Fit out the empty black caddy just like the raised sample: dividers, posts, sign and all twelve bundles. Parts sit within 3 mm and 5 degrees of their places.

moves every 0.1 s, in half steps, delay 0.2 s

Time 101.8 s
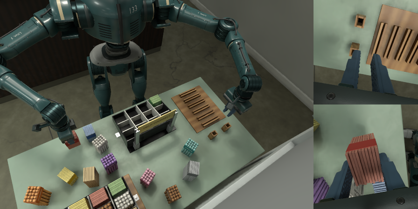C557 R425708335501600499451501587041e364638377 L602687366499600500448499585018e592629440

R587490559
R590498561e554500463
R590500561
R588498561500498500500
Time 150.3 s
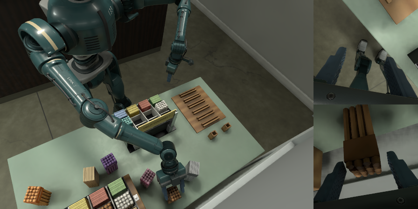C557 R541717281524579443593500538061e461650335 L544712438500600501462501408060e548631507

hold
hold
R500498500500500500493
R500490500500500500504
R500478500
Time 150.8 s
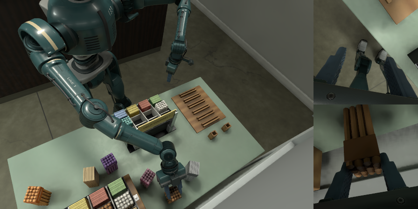C557 R541717280524579443592500538042e460650335 L544712438500600501462501408060e548631507

R500470500e493476489
R500468500
R500478500
hold
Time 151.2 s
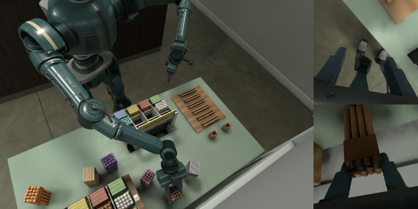C557 R541713280524579443592500538042e459647333 L544712438500600501462501408060e548631507

hold
hold
R500470500
R500440500
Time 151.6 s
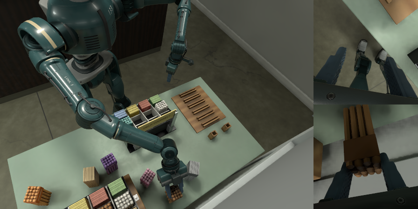C557 R541711280524579443592500538042e459645332 L544712438500600501462501408060e548631507

R500414500
R500406502
R500398502
R497398506500498500500
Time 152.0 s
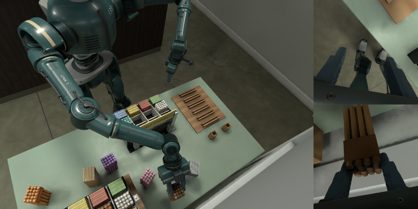C557 R541697281524578443592500538042e457640329 L544712438500600501462501408060e548631507

R496404524500488500500
R492414543500478500500
R486434559500470500500
R483458571500464502500
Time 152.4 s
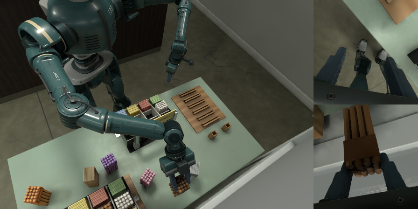C557 R541677284527578444590499544042e452629324 L544712438500600501462501408060e548631507

R484474577500462502500
R484478579500460500500
R484480579502460500500e459482484
R482478579502460500500
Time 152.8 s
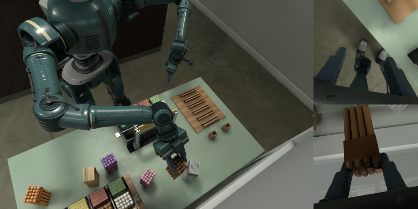C557 R537667301542578454573500568042e439622317 L544712438500600501462501408060e548631507

R482478579500460502500
R482480579500460500500
R484478579502460500500
R482478581502460500500
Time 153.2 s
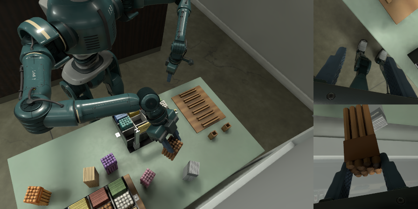C557 R533662315552578466554501584042e433620315 L544712438500600501462501408060e548631507

R482478581500462500500
R482478581500462500500
R482476581500460502500
R480476578500460502500
